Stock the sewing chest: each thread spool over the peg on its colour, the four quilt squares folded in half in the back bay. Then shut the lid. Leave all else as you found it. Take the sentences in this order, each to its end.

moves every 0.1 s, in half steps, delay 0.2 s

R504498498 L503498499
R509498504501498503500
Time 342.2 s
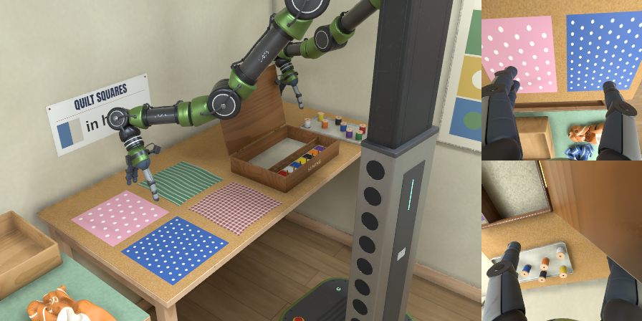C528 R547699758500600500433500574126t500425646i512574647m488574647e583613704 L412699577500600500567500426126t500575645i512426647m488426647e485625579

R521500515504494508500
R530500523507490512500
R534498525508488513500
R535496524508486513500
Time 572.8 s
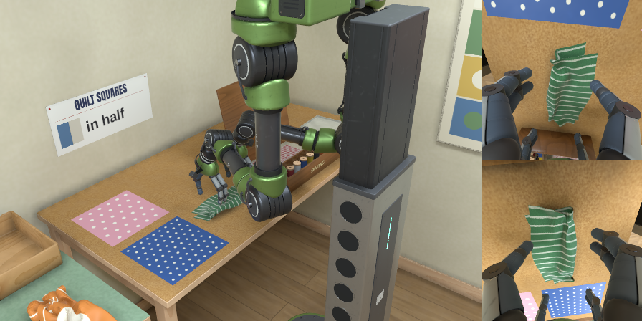C528 R489721625506600495576492436089t500446645i512552647m488552646e583670597 L465721597506600495424508564089t500554646i512447647m488447646e511670511

R488508492495500493500 L498508506
R488508492495500493500 L499508507496500496500
R488506492495500493500 L499508507494500495500
R488506492 L500508506494500495500
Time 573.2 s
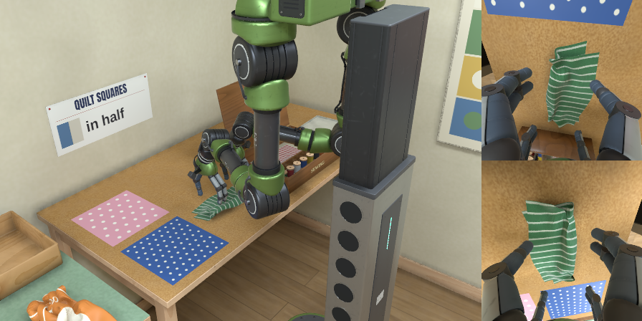C528 R488722624509599492576488436089t500446645i512552647m488553646e580670597 L465722598509599493424512564089t500554646i512447647m488447646e510670513

R490506494496500496500 L499506504497500495500
R491504495497500497500 L500504503498500496500
R496502496497500497500
L501500501499500499500
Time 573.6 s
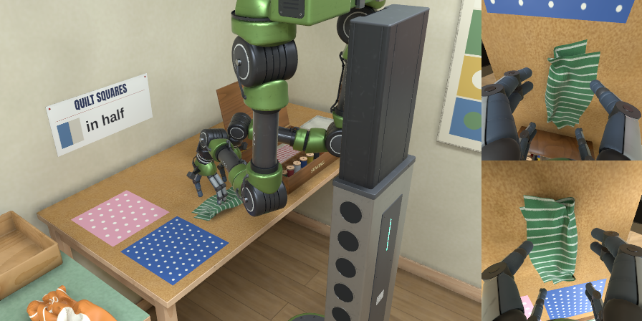C528 R486723623512599490575484436089t500446645i512552647m488553646e576670598 L464723599512599490425516564089t500554646i512447647m488447646e509670516

R501500499
hold
hold
hold
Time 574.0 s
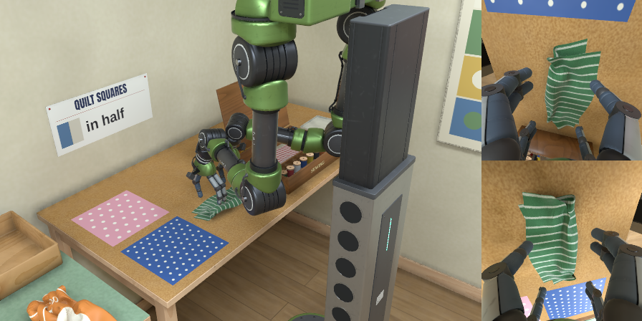C528 R485724623514598489575482437089t500446645i512552647m488553646e575670598 L464724599513598489425517564089t500554646i512447647m488447646e508670517

hold
hold
R503498500
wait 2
R503500497t500492500i500509500m500508500 L504500496t500509499i500491500m500491500
R505502494t500484500i500517500m500517500 L507500493t500517499i500483500m500483500
R509504490t500484501m500515501 L512502489t500517500i500485501m500484501
R512506487499500499500t500488500i500513499m500512500 L513504488499500499500i500487500m500488500
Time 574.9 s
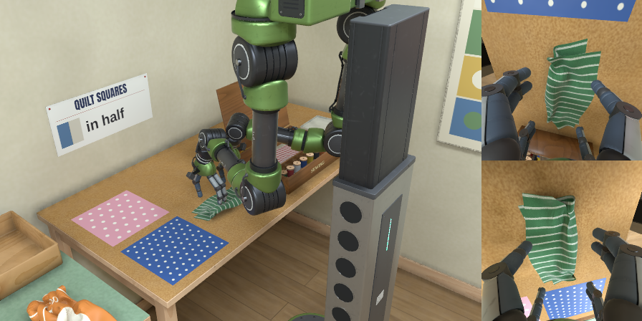C528 R485724623514598489575482437098t500442646i512557647m488557647e575670598 L465724599513598489425517564098t500558646i512443647m488443647e508670517

R512506487t500493500m500507500 L515506486t500507500m500493500
R508508488 L512508489
R505510491499500499500 L509510492499500499500m500499500
R504512496 L505510497
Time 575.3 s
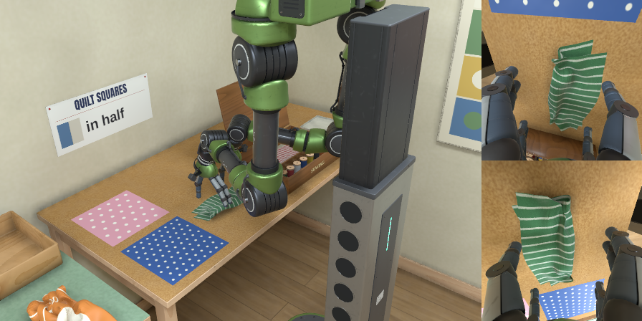C528 R487725621514598488575482437126t500426646i512573646m488573647e576670598 L466725597514598488425518564126t500574646i512426647m488426647e509670515

R503514497499500499500 L503512497499500499500
R501516499499500499500 L501514499
R500516500 L501516499500500497500
R500516500499500499500 L501518499
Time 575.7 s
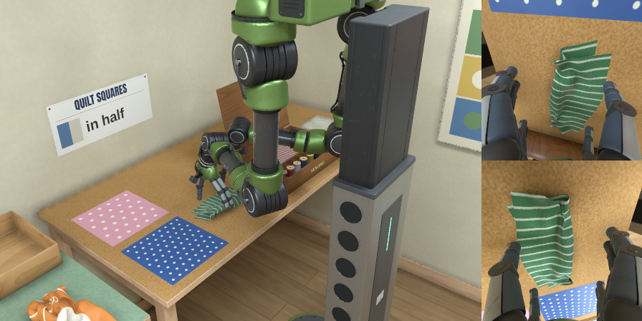C528 R487727620515598488575481437126t500425646i512574646m488574647e577670598 L467727597515598488425519563126t500575645i512426647m488426647e510670515

R501516499 L500518500499500499500
R503518500 L500518500
R503516500 L501518499
R503516500 L501516499
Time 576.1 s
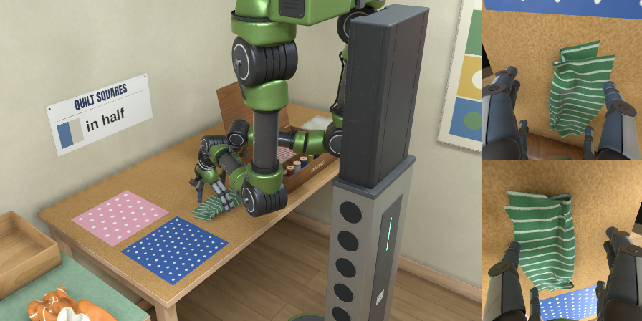C528 R487730620516598487575479437126t500425646i512574646m488574647e576670598 L467730597516598487425520563126t500575645i512426647m488426647e509670515

R501516499 L501516499
R501516499 L501516499
R501514499 L501514499
R501512499 L501512499
